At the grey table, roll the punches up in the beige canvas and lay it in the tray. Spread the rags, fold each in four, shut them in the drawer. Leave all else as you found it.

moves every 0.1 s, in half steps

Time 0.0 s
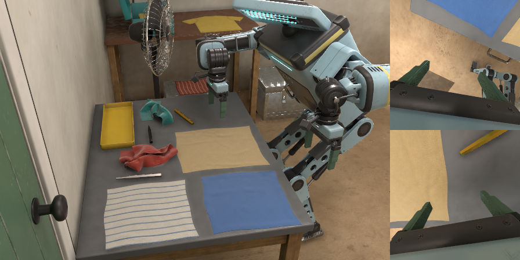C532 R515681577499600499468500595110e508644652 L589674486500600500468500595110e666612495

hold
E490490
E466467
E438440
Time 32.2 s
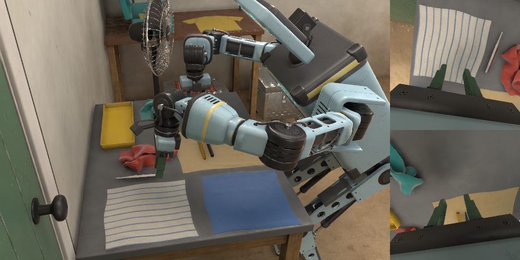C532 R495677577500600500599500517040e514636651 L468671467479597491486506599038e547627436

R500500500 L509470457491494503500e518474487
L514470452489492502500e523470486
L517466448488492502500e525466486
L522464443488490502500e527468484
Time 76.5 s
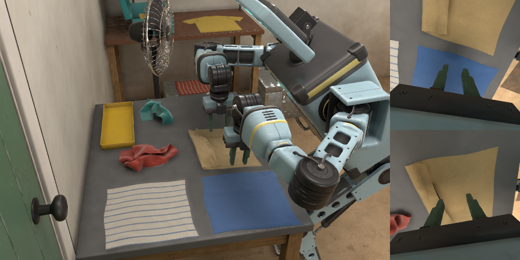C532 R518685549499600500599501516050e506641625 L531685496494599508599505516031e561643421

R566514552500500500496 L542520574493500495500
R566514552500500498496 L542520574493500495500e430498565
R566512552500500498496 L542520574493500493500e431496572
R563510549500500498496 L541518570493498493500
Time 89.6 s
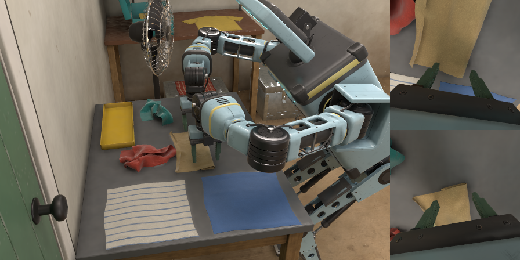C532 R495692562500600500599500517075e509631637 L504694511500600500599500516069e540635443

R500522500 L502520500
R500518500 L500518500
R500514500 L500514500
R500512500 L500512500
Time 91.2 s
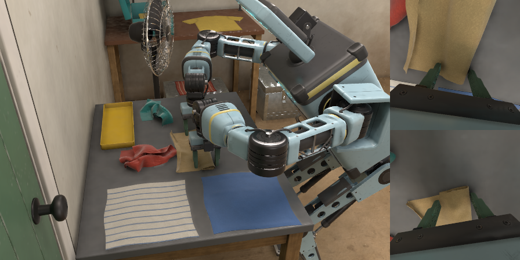C532 R495697562500600500599500517068e509634637 L504699511500600500599500516062e540638443

R500502500500500500494 L500502502500500500495
L500504502
R500502500 L500504500
L500506500
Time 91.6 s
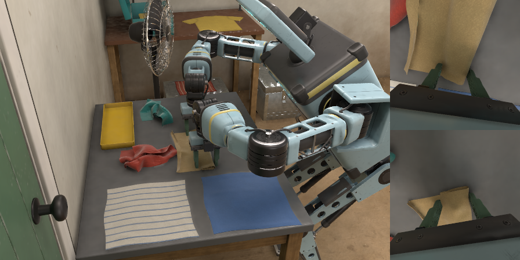C532 R495698562500600500599500517062e509634637 L504699511500600500599500516057e540638443

R500504500500500498493 L500506500500500498494
L500504500
hold
hold
R500504500500500500494 L500504500500500500494
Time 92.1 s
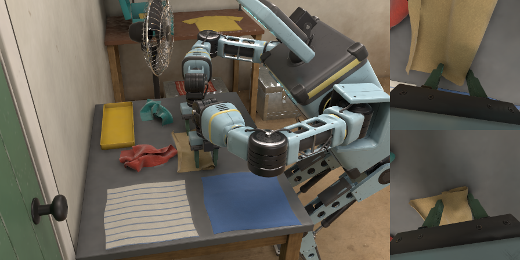C532 R494698562500600500599500517055e509634637 L504699511500600500599500516051e540638443

hold
R502502500
hold
R500502500500500498494 L500504500500500498494
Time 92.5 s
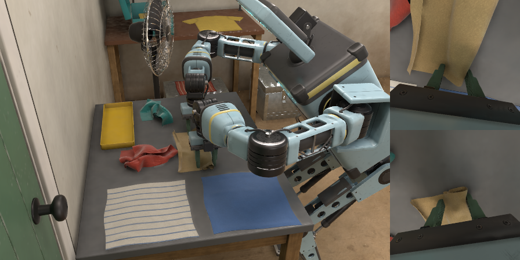C532 R495698561500600500599500517049e509634637 L504699511499600500599500516045e540638443

R500504500
L502504500
hold
R500502500500500500494 L500504500500500498494
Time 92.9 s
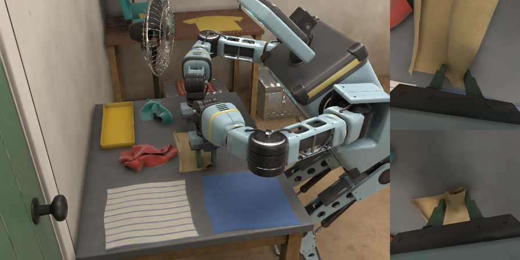C532 R495698561500600500599500517043e509634637 L504699511500600500599500516039e540638443

hold
R500504500
hold
R500504500500500498493 L502504500500502500495
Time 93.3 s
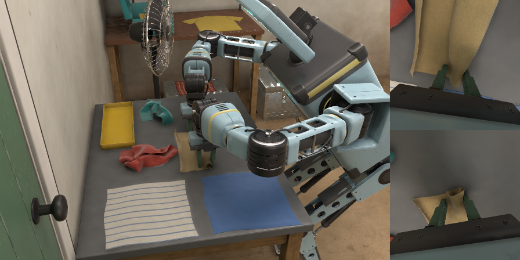C532 R495698561500600500599500517037e509634637 L504699511500600500599500516033e540638443

hold
R502502500 L500504500
hold
R500504500500500500494 L500504500500500498494
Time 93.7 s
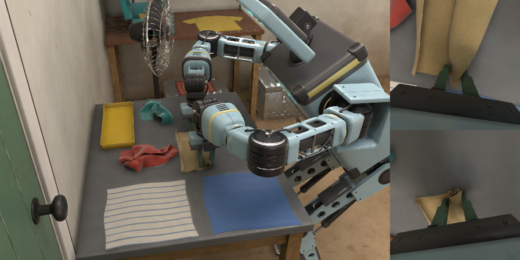C532 R495698561500600500599500517030e509634637 L504699511500600500599500516028e540638443

hold
hold
hold
R500502500500500498494 L500504500500500500494
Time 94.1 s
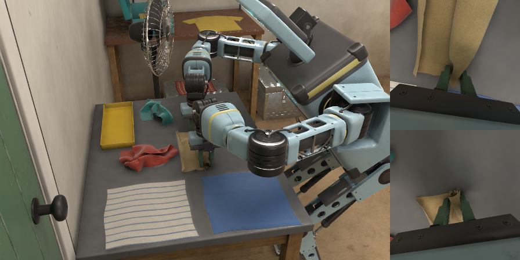C532 R495698561500600500599500517024e509634637 L504699511500600500599500516022e540638443

hold
R500504498
hold
R500504500500498500494 L502504500500500498494
hold
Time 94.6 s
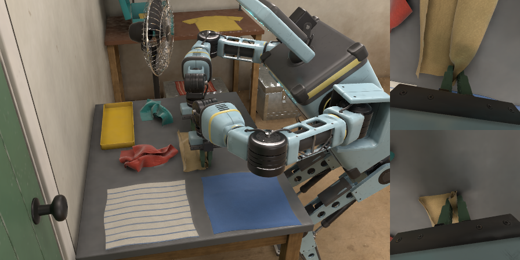C532 R494698561500600500599500517012e509634637 L504699511500600501599500516011e540638443

R502502500500500500496 L500504500500500500497
hold
R500504500500500500497 L500504498500500498497
hold
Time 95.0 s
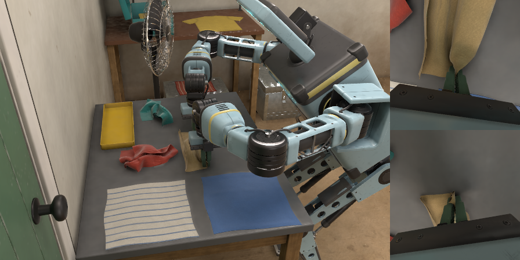C532 R495698561500600499599500517005e509634637 L504699512500600501599500516004e540638443

hold
hold
R500504500502500500497 L500504500498500500497
hold
